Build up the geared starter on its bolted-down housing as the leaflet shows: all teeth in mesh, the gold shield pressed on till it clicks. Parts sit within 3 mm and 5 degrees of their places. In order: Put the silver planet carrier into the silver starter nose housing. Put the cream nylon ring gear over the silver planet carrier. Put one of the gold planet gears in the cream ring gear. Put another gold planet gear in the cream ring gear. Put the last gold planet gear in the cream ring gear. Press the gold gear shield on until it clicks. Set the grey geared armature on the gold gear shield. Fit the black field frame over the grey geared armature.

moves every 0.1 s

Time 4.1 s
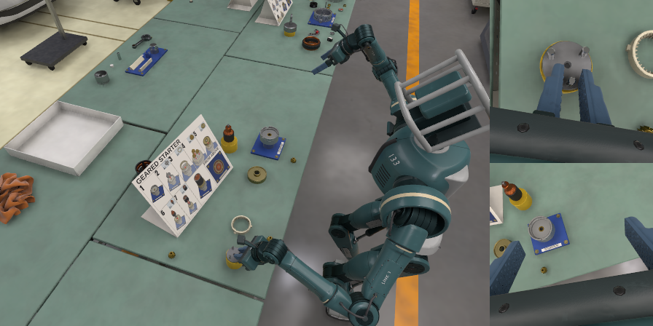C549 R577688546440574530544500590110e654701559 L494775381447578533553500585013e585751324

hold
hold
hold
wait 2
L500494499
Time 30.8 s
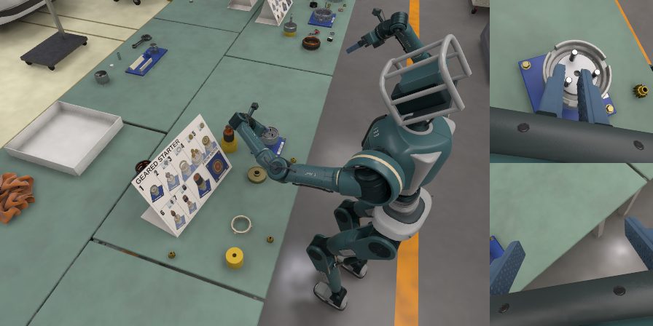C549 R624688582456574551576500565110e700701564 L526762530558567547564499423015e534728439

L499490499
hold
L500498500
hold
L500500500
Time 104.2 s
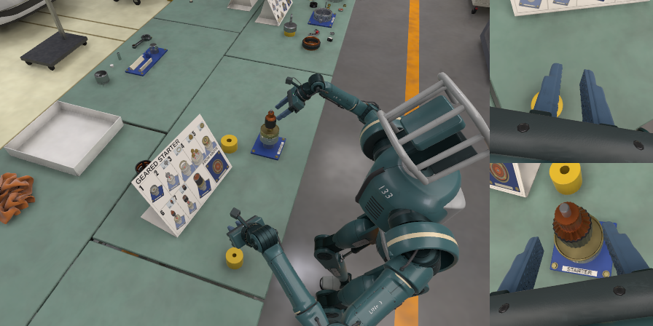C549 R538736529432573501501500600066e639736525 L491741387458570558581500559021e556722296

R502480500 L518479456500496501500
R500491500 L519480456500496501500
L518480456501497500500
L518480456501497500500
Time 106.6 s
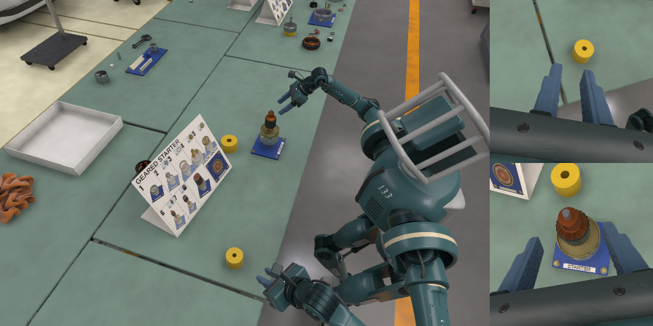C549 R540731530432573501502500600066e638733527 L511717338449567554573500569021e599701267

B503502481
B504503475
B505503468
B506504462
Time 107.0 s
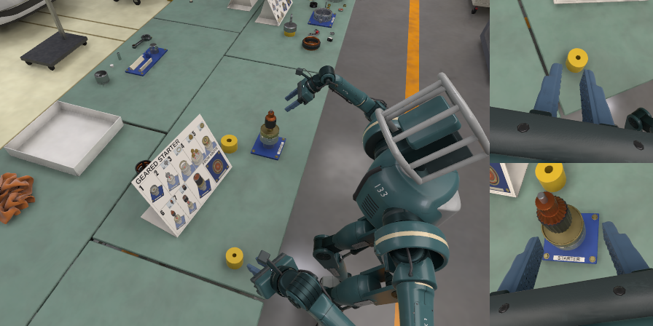C549 R549731537432573507511500599066e646733525 L504717347454567558578500562021e588701269

B506505456
B507506451
B508506446
L500500500 B510506441
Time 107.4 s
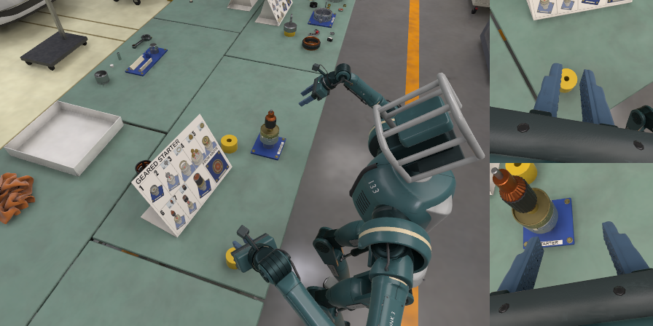C549 R567731546434573517526500597066e661733520 L494717365463567564587500549021e566701275

B510507437
B511507433
B511508428
B512508425
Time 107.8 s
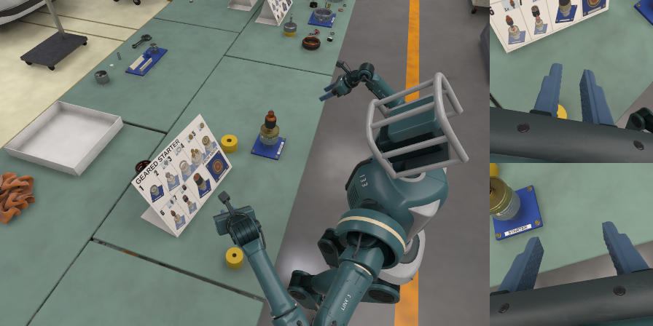C549 R594731554439573531546501589066e680733509 L485717392478567571595500530021e537701288

B512508422
B512508420
B513509418
B513509417
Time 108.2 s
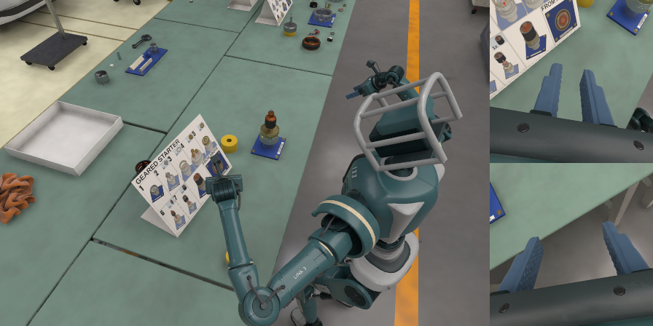C549 R627731555448573545566501575066e699733491 L482717426496567574600500506021e507701312

B513509416
B513509415
B514509415
B513509416
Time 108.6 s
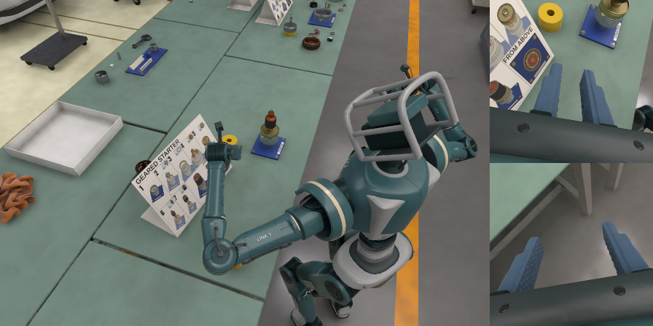C549 R661731549462573556583501556066e714733468 L488717460515567573598500480021e483701344

B513508418
B513508419
B513508421
B512509424
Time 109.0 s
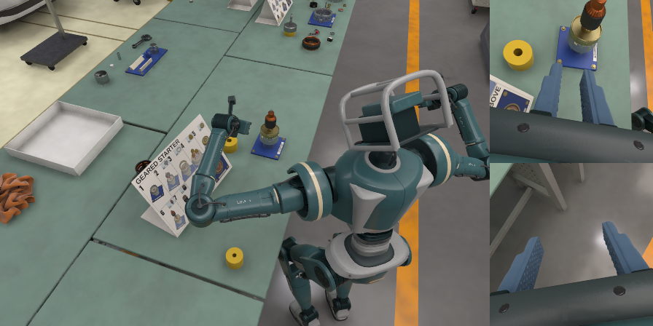C549 R691731534476573564594501534066e723733444 L501717491532567567590500457021e468701379

B511508427
R500500500 B510507430
B510507434
B510507439
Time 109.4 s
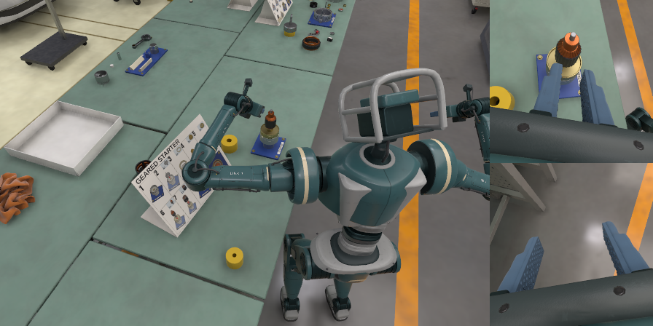C549 R713731517490573567599501514066e725733421 L518717514545567559579500439021e462701412

B509506444
B508506449
B507505454
B506504459
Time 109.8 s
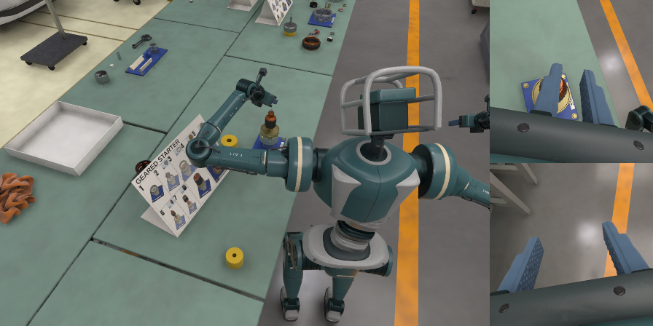C549 R726731502500573568600500499066e723733404 L533717528553567551569500428021e463701437

B505504465
B504504471
B503503478
B503501484
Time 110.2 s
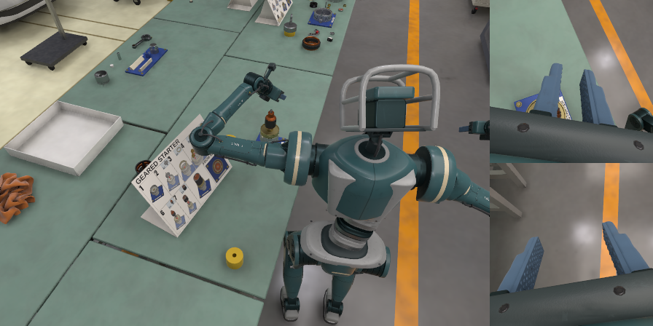C549 R732731492506573568600500491066e721733394 L542717534557567547563500423021e465701451

B502501491
hold
hold
hold
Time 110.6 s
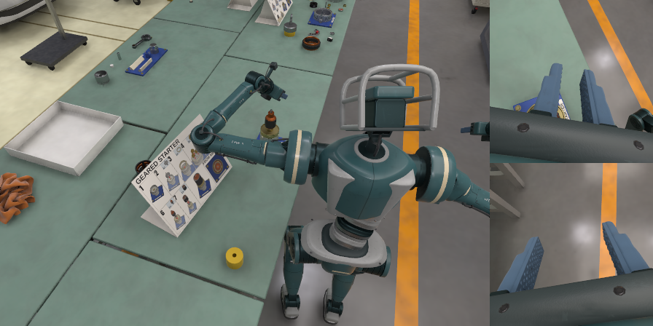C549 R733731491507573568599500490066e721733393 L543717535558567546563500422021e465701453

hold
hold
hold
L493500500500498500540
L485499500499496500540
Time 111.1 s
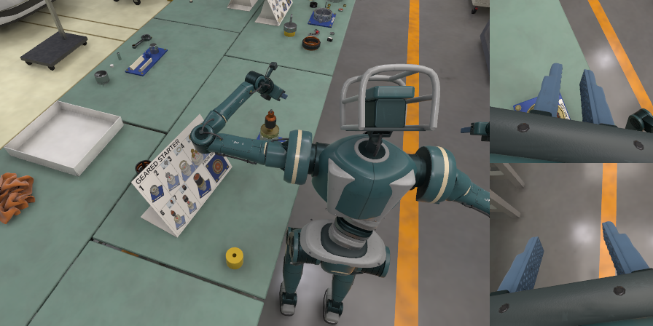C549 R733731491507573568599500490066e721733393 L542717535557567547563500423021e465700452

L472498500499492501540
L459498500498488501540
L450498499498485501540
L445497499498484501540
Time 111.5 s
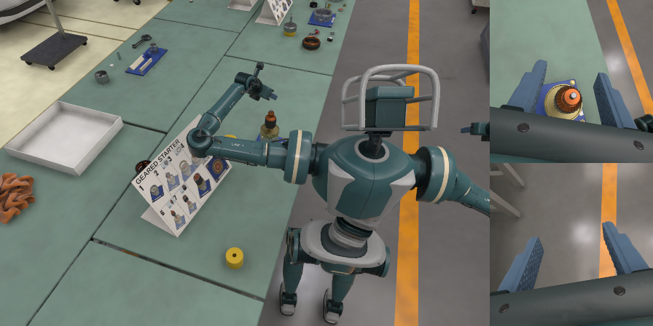C549 R733731491507573568599500490066e721733393 L525717535548569554575499434057e463693440

L443497500498484501540
L443497500498484501532
L443497499498483501500e502491477
L442497499498483501500e502493480
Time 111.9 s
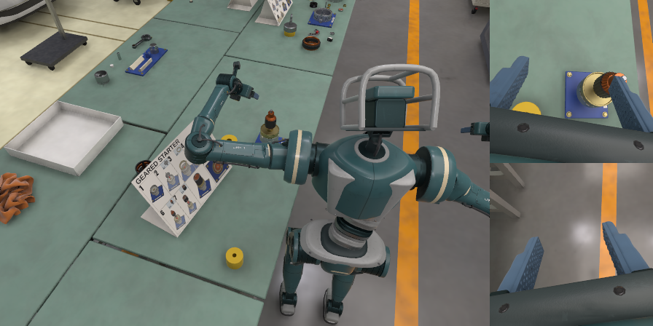C549 R733731491507573568599500490066e721733393 L500715535533571562589498455093e464687428

L442497499497483501500
L442498498497483501500
L443499497497483501500
L443500495497482501500
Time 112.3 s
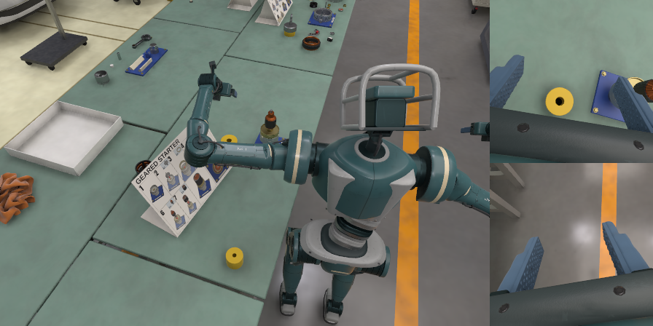C549 R733731491507573568599500490066e721733393 L475714534516574565598498479098e465683423

L445501493496481500500
L447502492495481499500
L450503490495482499500
L452504489495482499500e501497502
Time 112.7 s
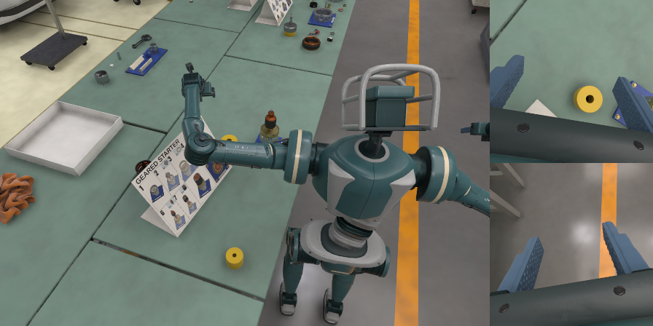C549 R733731491507573568599500490066e721733393 L452715530499578562600496507098e466680422

L456506487495482498500
L459507486494482498500
L462508485493482498500
L465509484494483497500
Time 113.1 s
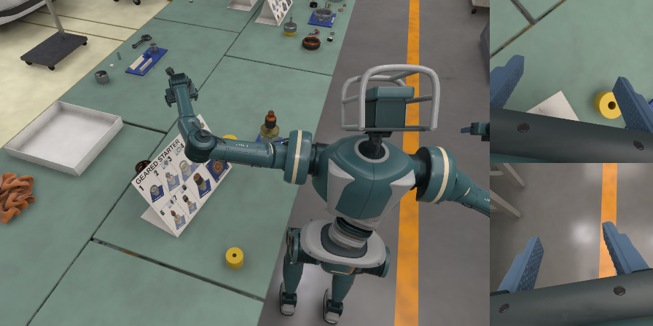C549 R733731491507573568599500490066e721733393 L433718524485584553594495534098e466678424

L467510483494483496500
L469510482493483496500
L470511481493483497500
L470511481494482497500
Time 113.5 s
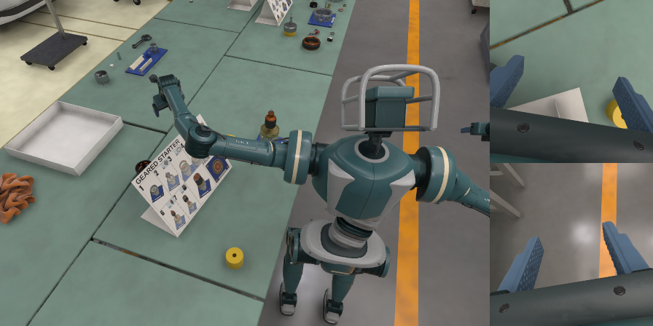C549 R733731491507573568599500490066e721733393 L419722516478589540582494557098e466677427

L471512481494482496500
L471514481494483496500
L472518479494483497500
L474522477494482497500
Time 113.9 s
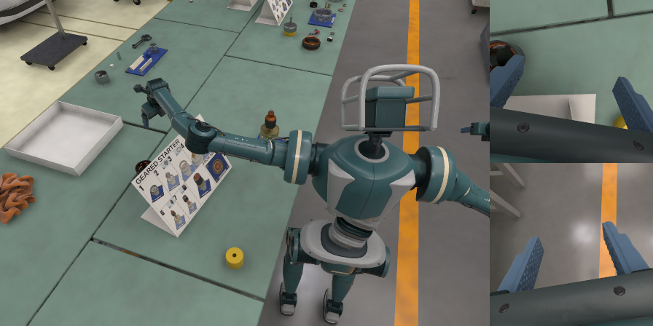C549 R733731491507573568599500490066e721733393 L407729507475593525563496577098e466679432

L476526475495482497500
L479531475496483497500
L481534475497484497500
L484536475498485497500
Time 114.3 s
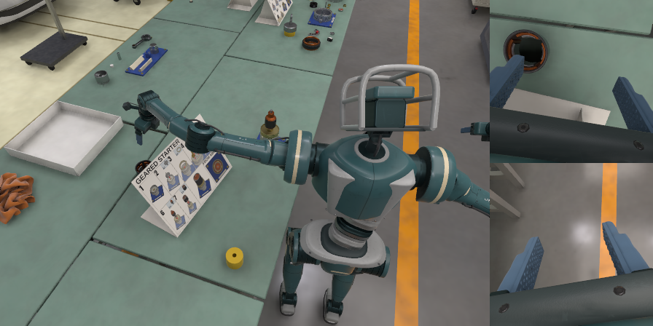C549 R733731491507573568599500490066e721733393 L397742496475596513541499591098e465683436

L487537476499486498500
L490538476499487499500
L491537477499488499500
L492534479499489498500
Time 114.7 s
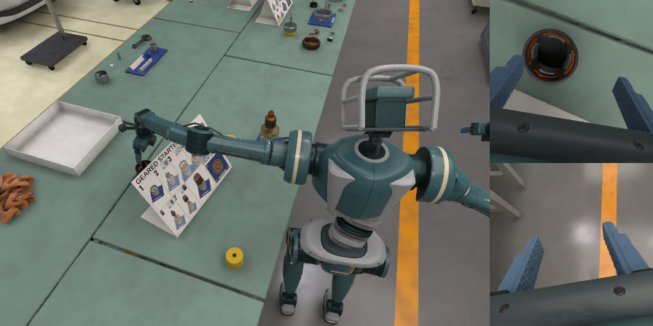C549 R733731491507573568599500490066e721733393 L393758485475597506522499598098e464687437

L494526485499491499500
L496516491499494500500
L499507496
L500502499
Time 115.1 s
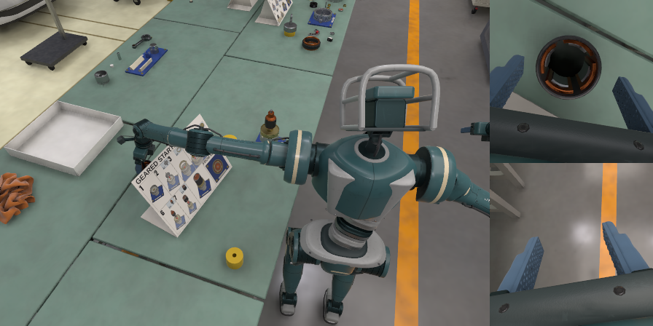C549 R733731491507573568599500490066e721733393 L391766481476597503513500599098e463690438

hold
hold
L500503499
L499507499500500499500
L499513499
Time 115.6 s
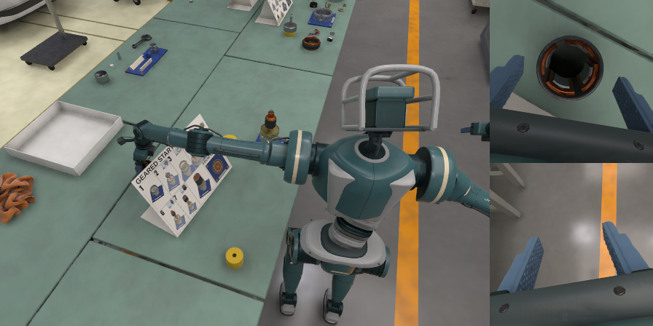C549 R733731491507573568599500490066e721733393 L391767480476597503513500599098e463691439

L498517499
L498516500
L498512500
L499507500
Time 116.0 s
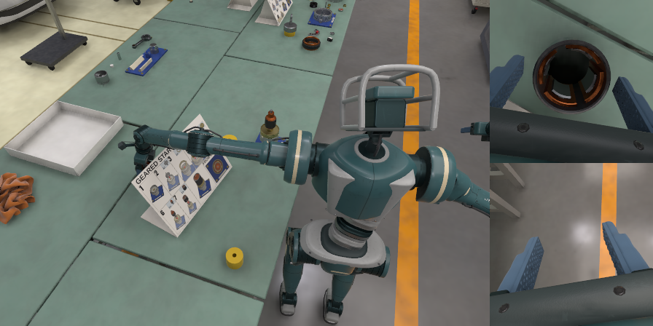C549 R733731491507573568599500490066e721733393 L390774480477597503513500599098e463695441

L500503500
L500502500
hold
hold
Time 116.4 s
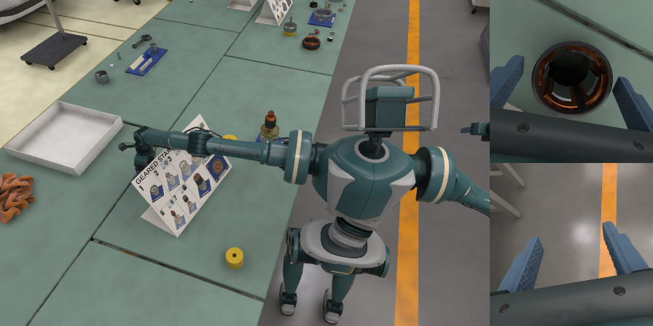C549 R733731491507573568599500490066e721733393 L390775480476597503513500599098e463695442

L500500500500500500460
L500500500500500500460
L500500500500500500460
L500500500500500500460
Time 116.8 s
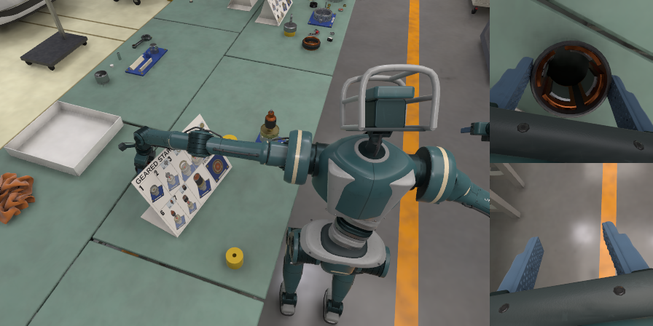C549 R733731491507573568599500490066e721733393 L390775480476597503513500599080e463695442

L500500499500500500490
L500500499500500500490
L500500499500500500490
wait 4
L500494499
L500488499
L500478500
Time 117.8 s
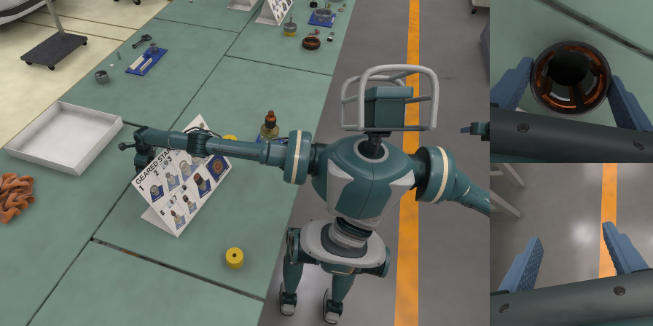C549 R732731492507573568599500490066e721733393 L390774480477597503514500599080e463695441

L501468503
L505457511e501487490
L508454518
L509451523501501500500
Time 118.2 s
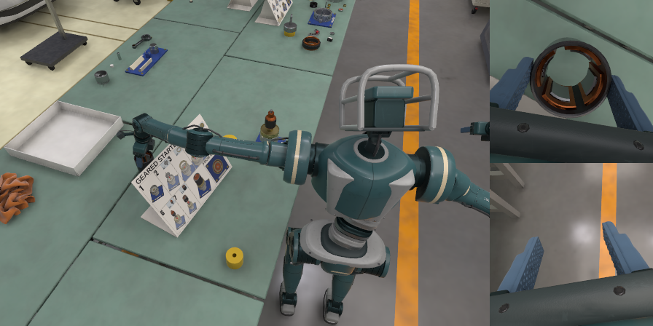C549 R732731491507573568599500490066e721733393 L392759485477597502513501599080e463690439

L511451525501502500500
L516453528501503501500
L521457531501505501500
L527461533501507500500
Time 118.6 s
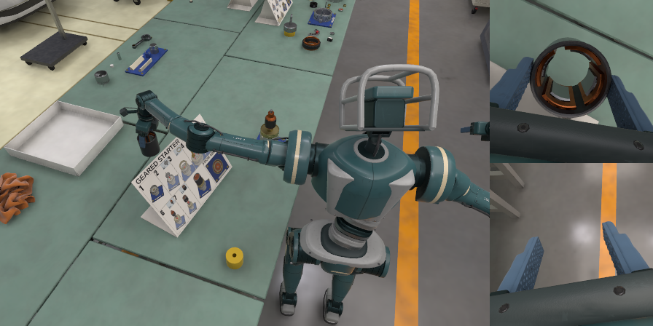C549 R732731491507573568599500490066e721733393 L398741497476597503517501598080e464687441

L531466534501508500500e501501506
L535471535501509500500e501503507
L536475535502510500500e500504511
L535479532501510500500
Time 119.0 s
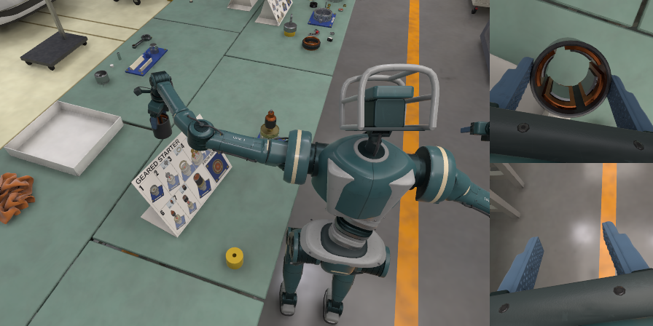C549 R732731492507573568599500490066e721733393 L412730511477597506530501595080e465688445

L534482530501510500500
L534482529501510500500
L537481531501511500500
L541480533501512500500
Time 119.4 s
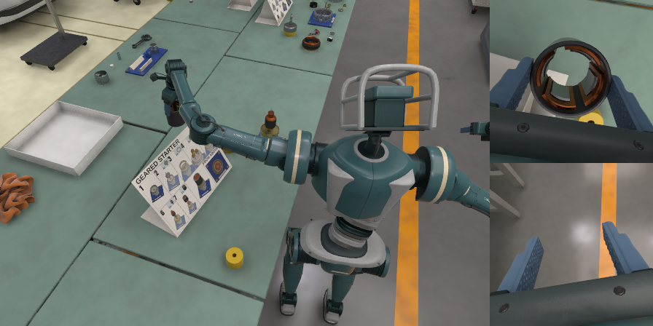C549 R732731492507573568599500490066e721733393 L426725524479597509544501590080e466685451

L545481533501513500500
L546481530501514500500
L548481526501515500500
L550482521501516500500
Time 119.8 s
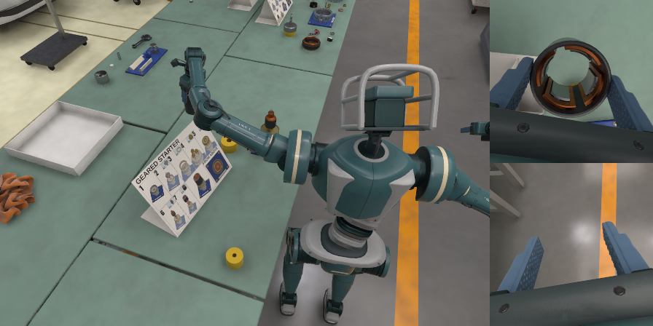C549 R732731492507573568599500490066e721733393 L445719538481597513562501579080e471675457

L552483517501516500500
L553484512501517500500
L554485507501518500500e503494501
L555486501501518499500e502495500
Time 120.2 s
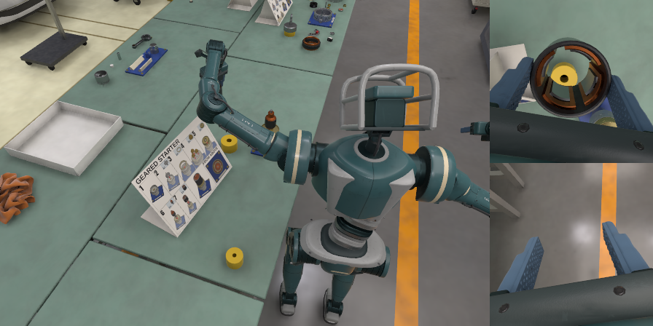C549 R733731492507573568599500490066e721733393 L468715544485597518580501560080e474671459

L554487496501518499500
L554488493501519500500
L554489489500519500500
L553491486500518499500
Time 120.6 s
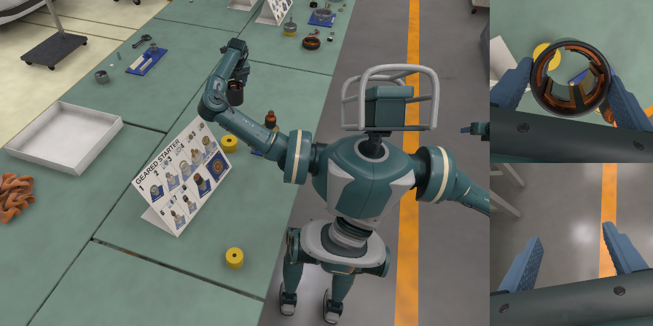C549 R733731492507573568599500490066e721733393 L491712541491597521593501536080e475668458

L552491485501518499500
L552491485501519500500
L553491485500519500500e506492504
L551492485500518499500e507492506
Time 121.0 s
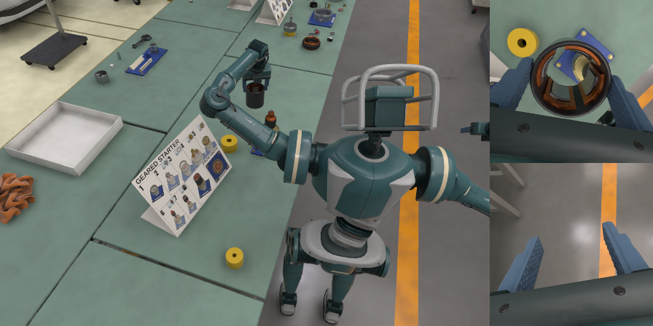C549 R733731492507573568599500490066e721733393 L514710535498597522600500508080e477664459

L547494486500516499500e509489505
L538500488501513499500e508491505
L524511493501508499500
L510517497500504499500
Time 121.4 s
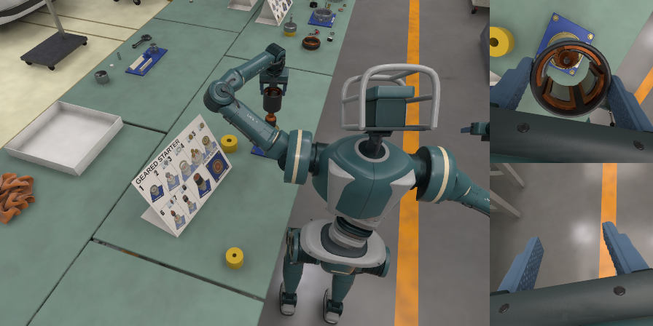C549 R733731491507573568599500490066e721733393 L531713531503597523599499489080e480661461

L502515499
L500507499
hold
hold
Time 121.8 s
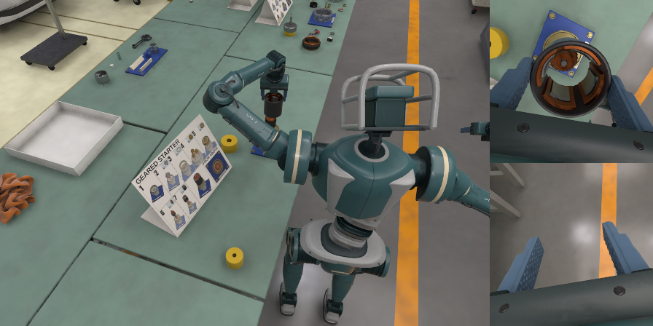C549 R733731492507573568599500490066e721733393 L531719531504597522599499488080e479663462

hold
hold
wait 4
L499501500501500501500
L498507500
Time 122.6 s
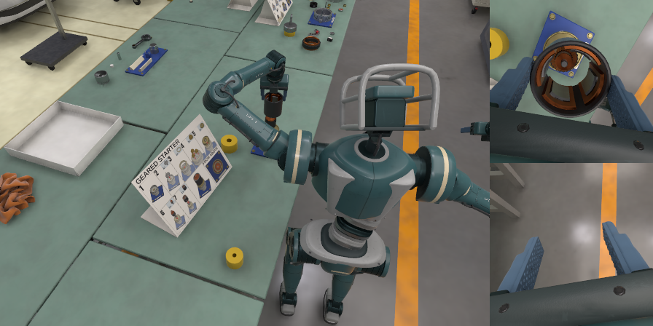C549 R733731492507573568599500490066e721733393 L531719531503597523599499488080e479663462

L497514500
L497518501
L498520501
L499520500501500501500
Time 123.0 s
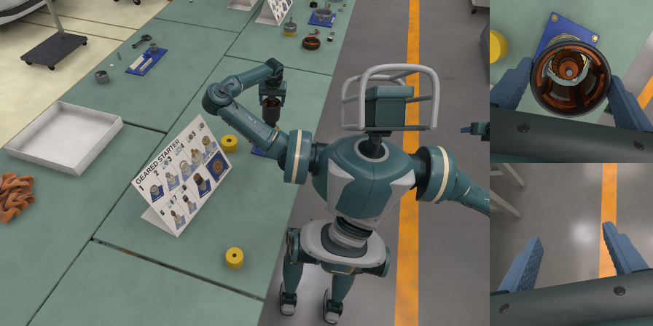C549 R733731492507573568599500490066e721733393 L530728532503597523599500488080e478666463

L500519499
L500518499500499500500
L500518499
L500517499
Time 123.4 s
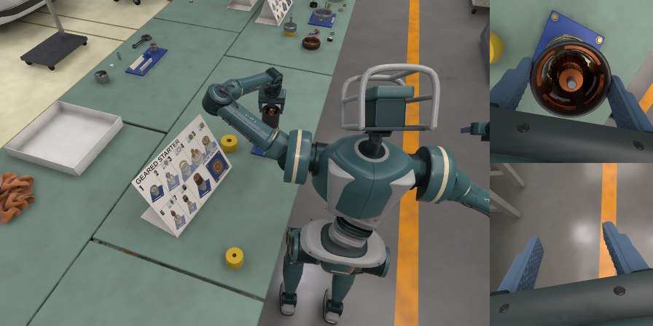C549 R733731492507573568599500490066e721733393 L530739532502597523599500488080e478668465

L500511499
L500506499
L500502499e499505502
L500502499e499505501
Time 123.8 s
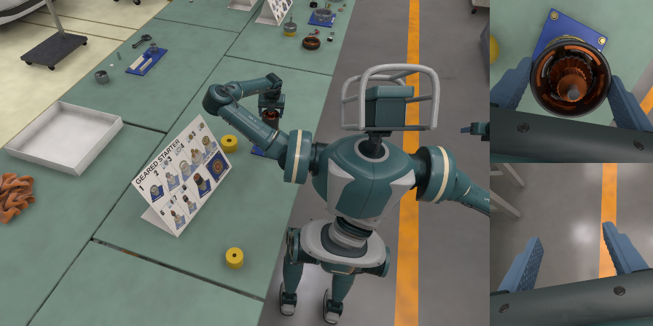C549 R733731492507573568599500490066e721733393 L530744532502597523599500488079e478670467

L500502499
L500501499
hold
hold
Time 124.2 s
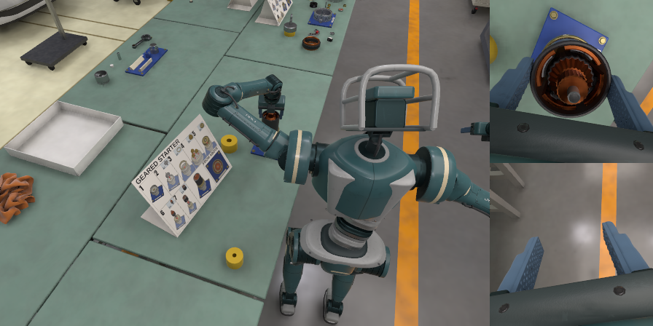C549 R733731491507573568599500490066e721733393 L530745532502597523599500488079e478670467

hold
hold
L500499499501501500500
L500500498
L499501499501500500500
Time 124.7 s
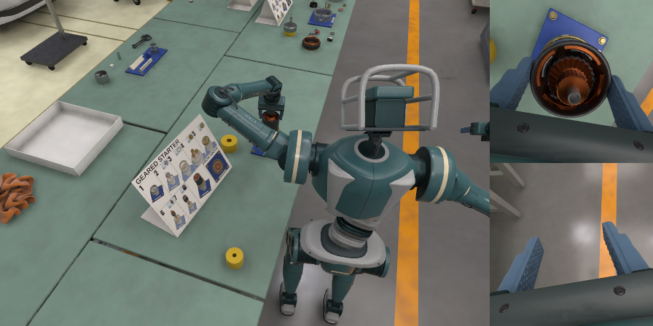C549 R733731492507573568599500490066e721733393 L530746531503597525599500487080e478671467

L499500499
L500501499
L500502499
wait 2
L500497500500500500500
hold
